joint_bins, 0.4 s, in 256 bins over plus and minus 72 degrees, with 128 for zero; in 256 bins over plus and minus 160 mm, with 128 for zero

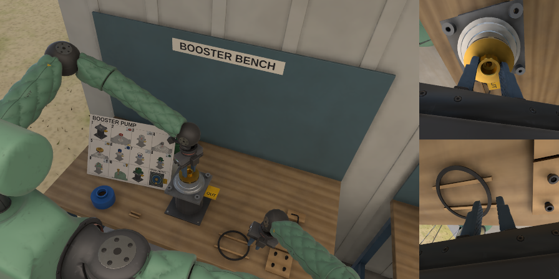R joints 85 85 -120 117 -94 51 -151, 516 -504 805, 0 26 -97, 0 -97 -26, 24. L joints 102 8 -115 104 97 -64 155, 635 -176 978, 0 0 -100, 89 -45 0, 35. Torso joints 753. Base. Camera -151 -510 1997, 68 22 -70, 34 -94 4

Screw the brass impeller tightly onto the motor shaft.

128 128 128 128 128 128 128 57 126 129 130 128 126 126 57 0 128 128 128 128
